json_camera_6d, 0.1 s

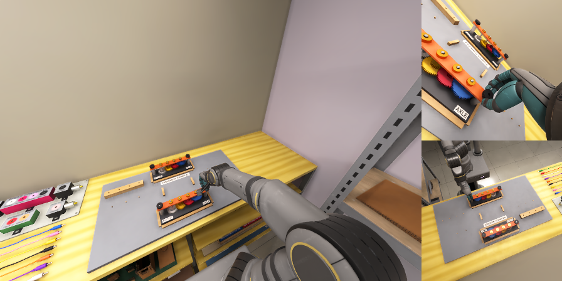R -26 212 640, -2 82 57, -44 -52 73, 17, tips 12 25 104, 20 54 105, 5 54 105. Base. Camera 625, 0 -83 -55
{"arm": {"position": [-0.026, 0.212, 0.640], "rotation": [-0.899, 0.237, -0.369, -0.438, -0.524, 0.731], "gripper": 0.017, "thumb": [0.012, 0.025, 0.104], "index": [0.020, 0.054, 0.105], "middle": [0.005, 0.054, 0.105]}, "base": [0.000, 0.000, 0.000]}

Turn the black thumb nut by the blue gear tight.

{"arm": {"position": [-0.028, 0.214, 0.639], "rotation": [-0.965, 0.139, -0.222, -0.262, -0.556, 0.789], "gripper": 0.002, "thumb": [0.014, 0.036, 0.100], "index": [0.019, 0.048, 0.104], "middle": [0.005, 0.048, 0.103]}, "base": [0.000, 0.000, 0.000]}
